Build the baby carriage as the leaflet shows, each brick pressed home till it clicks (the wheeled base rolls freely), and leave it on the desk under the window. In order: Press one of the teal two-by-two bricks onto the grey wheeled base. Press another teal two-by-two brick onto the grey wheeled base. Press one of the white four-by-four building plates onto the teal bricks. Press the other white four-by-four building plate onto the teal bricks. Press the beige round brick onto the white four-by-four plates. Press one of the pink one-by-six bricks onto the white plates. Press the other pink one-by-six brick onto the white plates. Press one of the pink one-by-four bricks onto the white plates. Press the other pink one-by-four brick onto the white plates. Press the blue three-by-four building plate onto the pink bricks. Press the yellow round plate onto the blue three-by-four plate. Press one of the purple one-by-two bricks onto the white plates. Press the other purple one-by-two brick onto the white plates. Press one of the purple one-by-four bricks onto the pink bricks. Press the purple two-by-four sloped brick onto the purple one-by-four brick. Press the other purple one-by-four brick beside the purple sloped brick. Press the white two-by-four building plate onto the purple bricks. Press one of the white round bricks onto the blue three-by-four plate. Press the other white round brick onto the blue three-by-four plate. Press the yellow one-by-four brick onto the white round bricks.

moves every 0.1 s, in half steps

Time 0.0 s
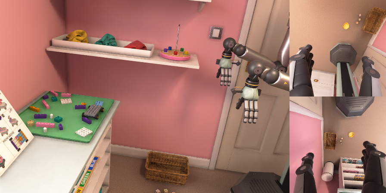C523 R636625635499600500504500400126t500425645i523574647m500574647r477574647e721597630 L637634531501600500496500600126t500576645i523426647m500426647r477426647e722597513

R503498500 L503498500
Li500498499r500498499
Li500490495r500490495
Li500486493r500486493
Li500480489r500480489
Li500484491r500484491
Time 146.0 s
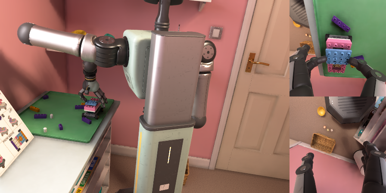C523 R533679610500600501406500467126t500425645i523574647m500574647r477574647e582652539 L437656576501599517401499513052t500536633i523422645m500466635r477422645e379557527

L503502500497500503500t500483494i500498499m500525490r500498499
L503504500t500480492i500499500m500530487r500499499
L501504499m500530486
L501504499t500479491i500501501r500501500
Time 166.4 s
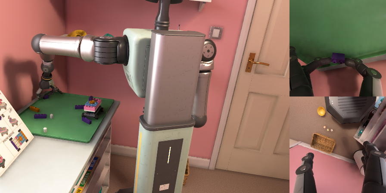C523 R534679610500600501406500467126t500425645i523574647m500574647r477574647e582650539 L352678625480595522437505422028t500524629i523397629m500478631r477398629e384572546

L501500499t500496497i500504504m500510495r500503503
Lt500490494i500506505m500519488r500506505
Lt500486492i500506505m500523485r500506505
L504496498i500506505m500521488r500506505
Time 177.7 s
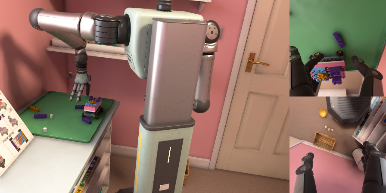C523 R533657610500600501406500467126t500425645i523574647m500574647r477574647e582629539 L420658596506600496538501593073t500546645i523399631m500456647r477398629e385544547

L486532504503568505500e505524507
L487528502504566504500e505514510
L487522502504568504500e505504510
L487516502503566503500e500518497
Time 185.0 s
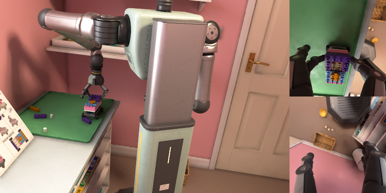C523 R534657610500600501406500467126t500425645i523574647m500574647r477574647e582630539 L439657595498600505599502489057t500538639i523422645m500463641r477423645e390544557

L500502497501500499500
L500504497501500496500
L500506497500500494500
L500504497498500496500
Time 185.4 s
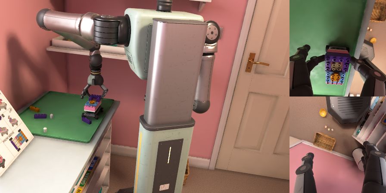C523 R534657610500600501406500467126t500425645i523574647m500574647r477574647e582630539 L439657595501600505599499489057t500538639i523422645m500464640r477423645e389544555

L501504499499500501500
L504506498501500511500
L504504498502500513500
L503504497500500508500
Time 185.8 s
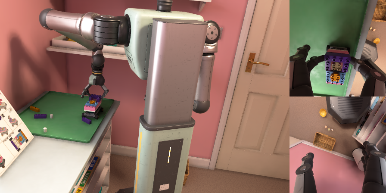C523 R534657610500600501406500467126t500425645i523574647m500574647r477574647e582630539 L439657596495600506599505489057t500537638i523422645m500463640r477423645e391544558

L500506497499500499500t500478493
L498506496498500487500
L498504496499500486500
L498504496
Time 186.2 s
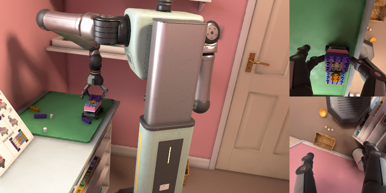C523 R533657610500600501406500467126t500425645i523574647m500574647r477574647e582630539 L439657595502600505599499489057t500538638i523422645m500464640r477423645e389545555

L501506499500500503500
L504506498499500513500
L505504497501500514500
hold
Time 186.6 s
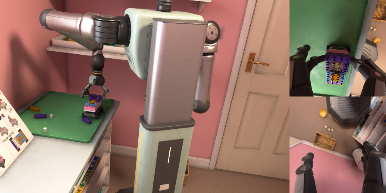C523 R534657610500600501406500467126t500425645i523574647m500574647r477574647e582630539 L439657596495600505599506489057t500538638i523422645m500463640r477423645e391544558

L501506496500498500500
L498506496500498494500
L498506496500500494500
hold
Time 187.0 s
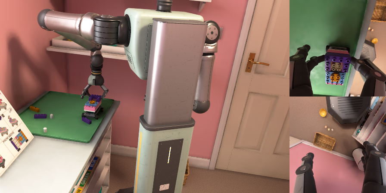C523 R534657610500600501406500467126t500425645i523574647m500574647r477574647e582630539 L439657595499600505599502489057t500538638i523422645m500463640r477423645e390545556

hold
L501496499
L500494497
L500494497500500500500
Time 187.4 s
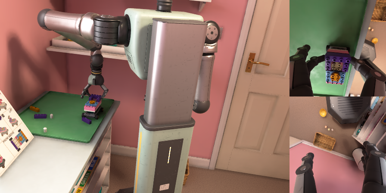C523 R533657610500600501406500467126t500425645i523574647m500574647r477574647e582630539 L439657595498600505599502489057t500538638i523422645m500464640r477423645e390544556

L501492499
hold
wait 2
L501498499
hold
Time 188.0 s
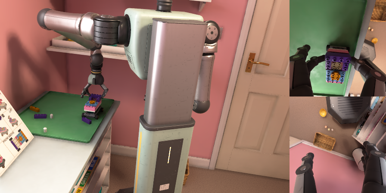C523 R533657610500600501406500467126t500425645i523574647m500574647r477574647e582630539 L439656595498600505599502489057t500538638i523422645m500464640r477423645e389544556

L501502499499500499500
L501504499
L503504497
L503504497
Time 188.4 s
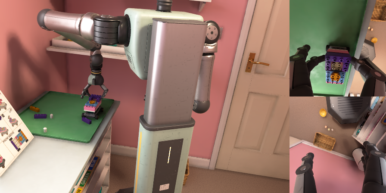C523 R533657610500600501406500467126t500425645i523574647m500574647r477574647e582630539 L439657595499600504599501489057t500539638i523422645m500464640r477423645e389544556

L501504499
hold
hold
L500500497
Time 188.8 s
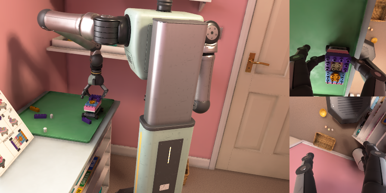C523 R534657610500600501406500467126t500425645i523574647m500574647r477574647e582629539 L439657595499600504599501489057t500538638i523422645m500464640r477423645e389545556

L500496497
L500494497
L501492499
hold
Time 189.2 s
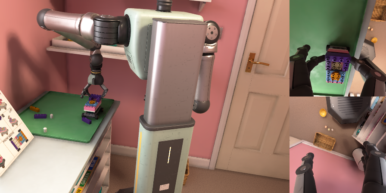C523 R533657610500600501406500467126t500425645i523574647m500574647r477574647e582630539 L439656595499600504599501489057t500538638i523422645m500464640r477423645e389544556

hold
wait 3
L503500497501500499500
L503502497
L500504497
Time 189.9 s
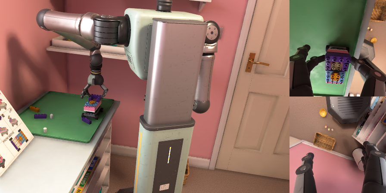C523 R533657610500600501406500467126t500425645i523574647m500574647r477574647e582630539 L439656595500600505599501489057t500538638i523422645m500464640r477423645e389544555

L501504499
L501504499
hold
hold
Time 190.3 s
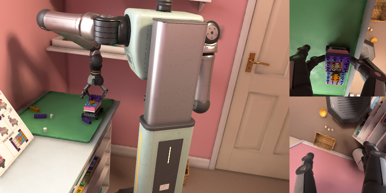C523 R534657610500600501406500467126t500425645i523574647m500574647r477574647e582629539 L439657595500600505599501489057t500538638i523422645m500464640r477423645e389545555

L501500499
L501496499
L501494499
L501492499
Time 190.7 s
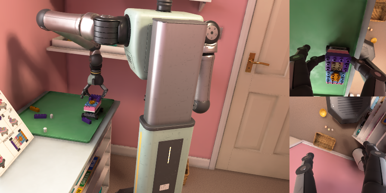C523 R533657610500600501406500467126t500425645i523574647m500574647r477574647e582630539 L439656595500600505599501489057t500538638i523422645m500464640r477423645e389545555

hold
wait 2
L503498497
hold
L501500496
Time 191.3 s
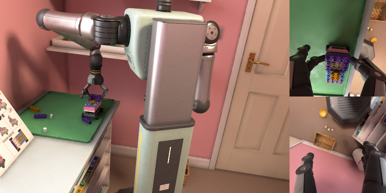C523 R533657610500600501406500467126t500425645i523574647m500574647r477574647e582630539 L439656595500600505599501489057t500538638i523422645m500464640r477423645e389544555

L503502497
L503504497
L501504499
L501504499
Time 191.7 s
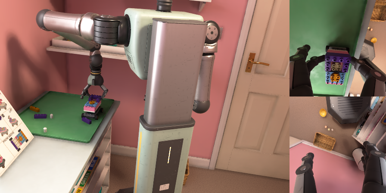C523 R534657610500600501406500467126t500425645i523574647m500574647r477574647e582630539 L439657594500600505599501489057t500538638i523422645m500464640r477423645e389545555

hold
L501502499
hold
L501502499499500501500
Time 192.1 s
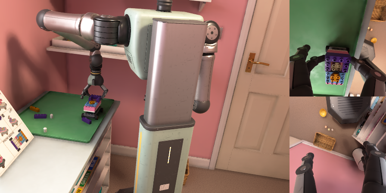C523 R534657610500600501406500467126t500425645i523574647m500574647r477574647e582630539 L439657595500600505599501489057t500538638i523422645m500464640r477423645e389545555

hold
hold
hold
hold
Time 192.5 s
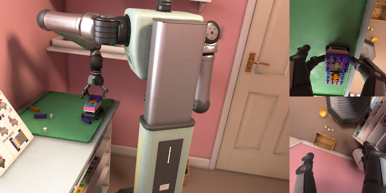C523 R534657610500600501406500467126t500425645i523574647m500574647r477574647e582630539 L439657595499600504599501489057t500538638i523422645m500464640r477423645e389545555

L500498497
L500496497
L501494499
L503492500
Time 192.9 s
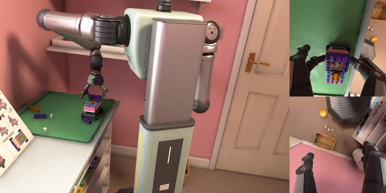C523 R533657610500600501406500467126t500425645i523574647m500574647r477574647e582630539 L439656594499600504599501489057t500538638i523422645m500464640r477423645e389545555

hold
hold
hold
L501498496
L500498494
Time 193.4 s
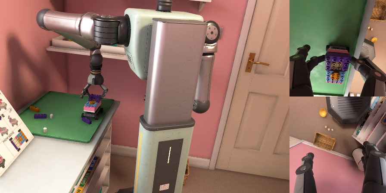C523 R533657610500600501406500467126t500425645i523574647m500574647r477574647e582630539 L439656594499600504599501489057t500538638i523422645m500464640r477423645e389544555

L501500496
L503502497
L501504499
L501504499
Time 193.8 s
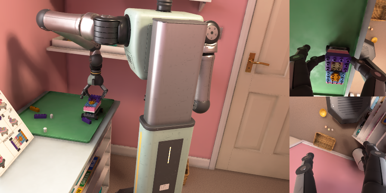C523 R534657610500600501406500467126t500425645i523574647m500574647r477574647e582630539 L439657594499600504599501489057t500538638i523422645m500464640r477423645e389545555

L501502499
L501502499
hold
hold
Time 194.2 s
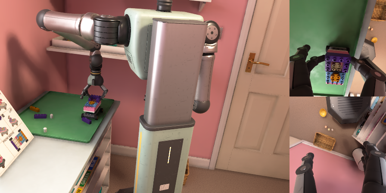C523 R534657610500600501406500467126t500425645i523574647m500574647r477574647e582629539 L439657594499600504599501489057t500538638i523422645m500464640r477423645e389545555

hold
L501500499
L501496499
L501494499
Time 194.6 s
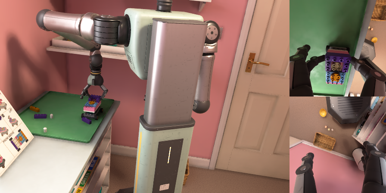C523 R533657610500600501406500467126t500425645i523574647m500574647r477574647e582630539 L439657594499600504599501489057t500538638i523422645m500464640r477423645e389545555

L501492499
hold
hold
hold
L503498497
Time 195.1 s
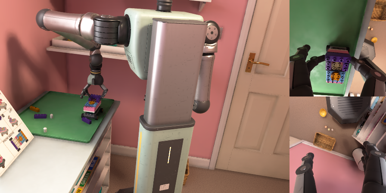C523 R533657610500600501406500467126t500425645i523574647m500574647r477574647e582630539 L439656594499600504599501489057t500538638i523422645m500464640r477423645e389544555

L503498494
L501500496
L501502499
L501504499
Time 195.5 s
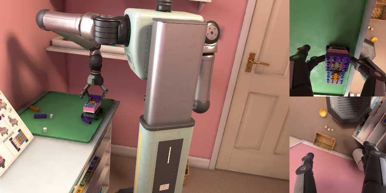C523 R533657610500600501406500467126t500425645i523574647m500574647r477574647e582630539 L439656593499600504599501489057t500538638i523422645m500464640r477423645e388545554

L501504499
L501504499
hold
L501502499
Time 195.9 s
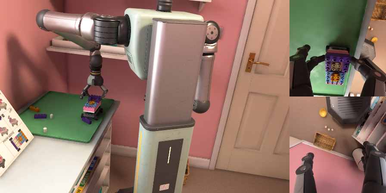C523 R534657610500600501406500467126t500425645i523574647m500574647r477574647e582629539 L439657593499600504599501489057t500538638i523422645m500464640r477423645e388545554

hold
Lt500476492m500534488
hold
hold
